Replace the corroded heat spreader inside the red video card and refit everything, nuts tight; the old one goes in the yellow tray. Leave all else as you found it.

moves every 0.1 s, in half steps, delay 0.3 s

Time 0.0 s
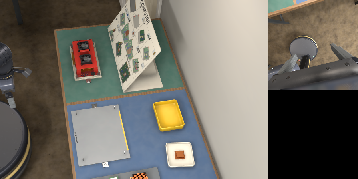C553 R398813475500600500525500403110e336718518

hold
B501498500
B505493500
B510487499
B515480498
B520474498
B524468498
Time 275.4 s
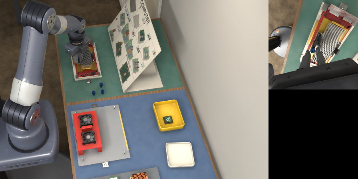C553 R455849553500600500552500585020e433730498

R497498495500612500500
R495498496500612500497
R495498496500610500497
R494498498500610500497
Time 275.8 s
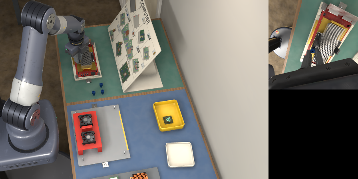C553 R455849553500600500571500570013e432730498

R496498499500610500497
R496498499502610501500
R496498501502602501500
R498498499500564500500
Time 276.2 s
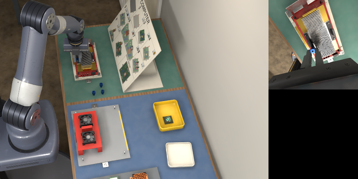C553 R454849553500600500600500493013e432730498

R498498499500524500500
hold
hold
hold
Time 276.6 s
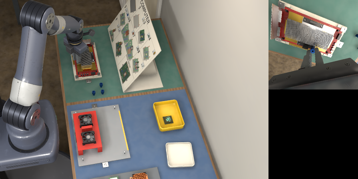C553 R453849553500600500573500431013e432730498

hold
R501498496500452500507
R503498497500406500500
R505498497500392500500
R505498497500390500500
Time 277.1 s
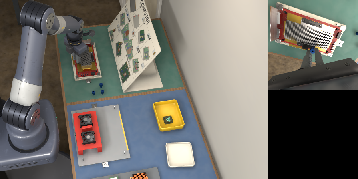C553 R453849553500600500575500434013e432730498

R505498497500390500500
R504498499500390500500
R504500501500388500500
R504500501500390500500
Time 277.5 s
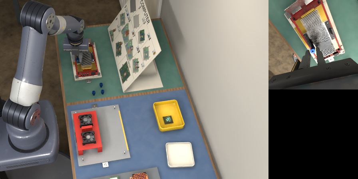C553 R454848553500600500600500509020e432730498

R502498501500390500500
R502498501500404500491
R501498498500484500500
R499500496500572500500
